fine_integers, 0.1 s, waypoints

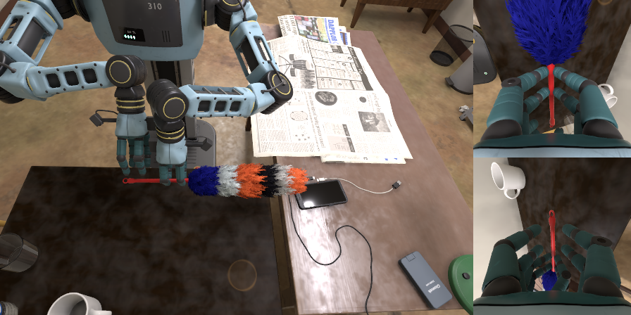R 495 10 187, 59 1 -81, -81 0 -59, 30, tips 19 -23 131, 19 23 131, -19 23 131, -19 -23 131. L 516 101 160, 29 0 -96, 96 0 29, 4, tips 19 8 131, 19 -12 131, -19 -11 131, -19 9 130. Camera 830 189 755, -54 10 -84, 4 99 9
49468,955,18707,-18586,18596,-5912,2969,1858,-2307,13107,1857,2283,13112,-1857,2282,13112,-1857,-2281,13112,51568,10073,15966,20649,20619,3052,412,1862,829,13131,1857,-1202,13121,-1857,-1101,13064,-1857,895,13028

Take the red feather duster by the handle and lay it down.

50520,1355,17155,-18532,18541,-5852,2950,1858,-2271,13115,1857,2294,13145,-1857,2293,13145,-1857,-2293,13145,51518,10022,15996,20510,20742,3119,60,1858,-206,12664,1857,344,12425,-1857,293,12454,-1857,-233,12529
